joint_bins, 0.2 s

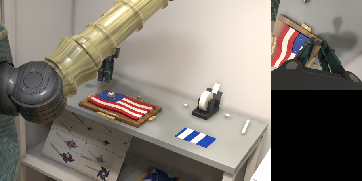R joints 129 34 32 98 -58 -56 -44, 782 -265 86, 1 1 -100, 99 -13 1, 22. Torso joints 615. Camera -892 -555 782, 91 8 -40, 13 -99 10

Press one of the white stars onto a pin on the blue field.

133 146 126 135 118 121 87 2 129
